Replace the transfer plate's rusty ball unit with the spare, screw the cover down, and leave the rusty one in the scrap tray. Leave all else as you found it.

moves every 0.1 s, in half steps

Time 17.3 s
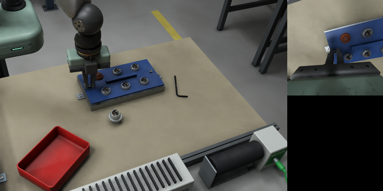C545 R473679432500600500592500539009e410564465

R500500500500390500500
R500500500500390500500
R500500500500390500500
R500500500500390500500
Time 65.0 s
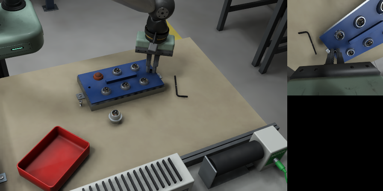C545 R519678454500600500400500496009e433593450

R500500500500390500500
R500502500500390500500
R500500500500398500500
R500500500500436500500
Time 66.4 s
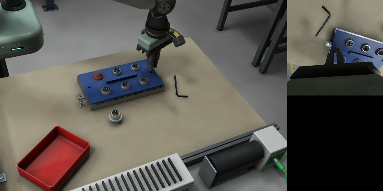C545 R519674455500600500427500432009e432594447

R518492539500596500500e520490535
R527496553499604498500
R531504557500604500500
R523522545500604500500
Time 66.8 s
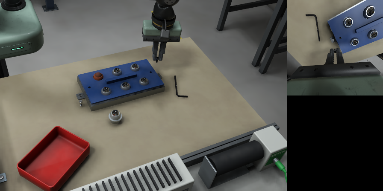C545 R524673465500600500400500501009e437592457

R512538524500602500500
R503536507500588500500
R501530502500568500500
R500524500500538500500
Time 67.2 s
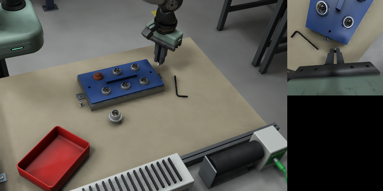C545 R526681469500600500421500562009e441593462

R498518501
R500510500
hold
hold
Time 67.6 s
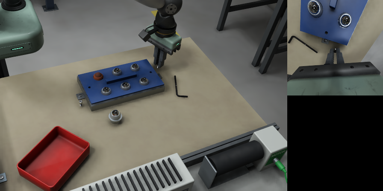C545 R526684469500600500425500566009e441594462

hold
R500500500500500500510
R500500500500500500506
hold
hold
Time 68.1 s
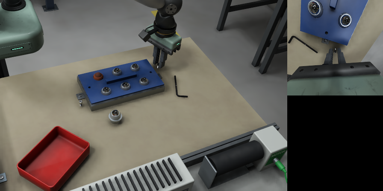C545 R526684469500600500425500566015e441594462

R500496500
R500472500
R497446497500502500500
R478438482500506500500
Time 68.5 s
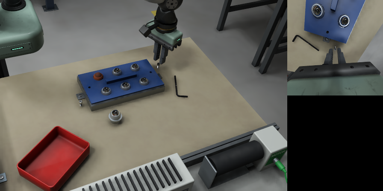C545 R526678468500600500425500566015e440591463

R454446462500512500500
R435468447500520500500
R424490438500524500500e437454466
R419500434501524502500
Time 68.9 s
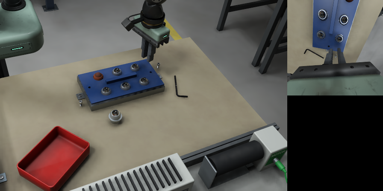C545 R513670458500600500435500576015e428580458

R420500436501526502500
R429506444500526500500
R443512451500524500500
R466518471500520500500
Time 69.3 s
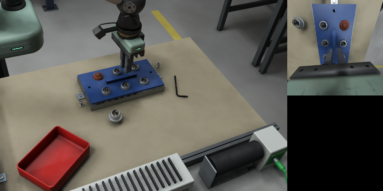C545 R498671445500600500450500587015e416573454

R486522488500516500500
R497524497
R500522500
R501522502
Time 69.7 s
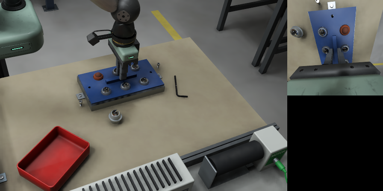C545 R496676443501600500457500590015e417574453

R501520502
R500514500
R500504500500502500500
hold
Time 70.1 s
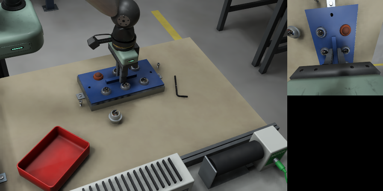C545 R496679443500600500457500590015e418575452

hold
R499500498500500500486
hold
R500500500
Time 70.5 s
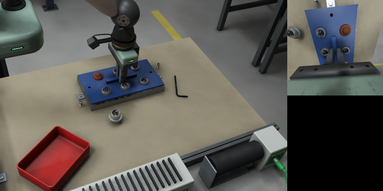C545 R496679443500600500457500590012e418575452

hold
R500498500
R500490500
R500480500
R500474500
R497470500500496500500
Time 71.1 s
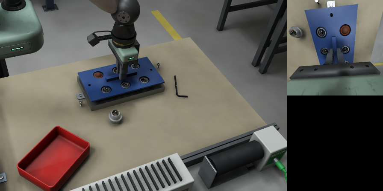C545 R496676443500600500457500590012e417574453

R482466494500482500500
R463464489500464500500
R438476480500448500500
R422490473500436500500
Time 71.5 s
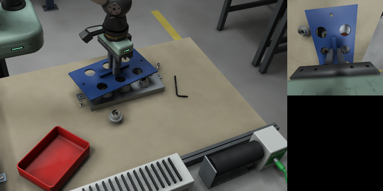C545 R488670441500600500436500577012e408569452

R414498469500432500500
R415498471498430501500
R413498472498430501500
R413498472501430502500
